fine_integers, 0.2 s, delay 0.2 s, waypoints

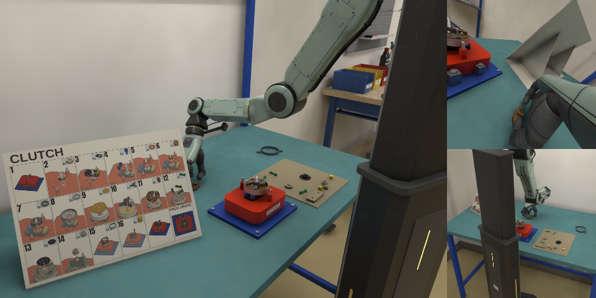R 433 293 18, -14 -6 -99, -59 81 3, 23, tips 22 27 128, 22 86 130, 8 52 89, -13 48 79. Base. Camera -514 694 587, 81 -44 -39, -46 -89 3
43348,29256,1841,9218,-28390,257,2323,2233,2673,12840,2228,8587,13035,807,5223,8933,-1339,4823,7943,0,0,0

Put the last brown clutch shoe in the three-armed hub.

43462,29306,1327,9141,-28494,260,2326,2238,2665,12841,2217,8590,13029,808,5256,8901,-1344,4892,7875,16,0,2
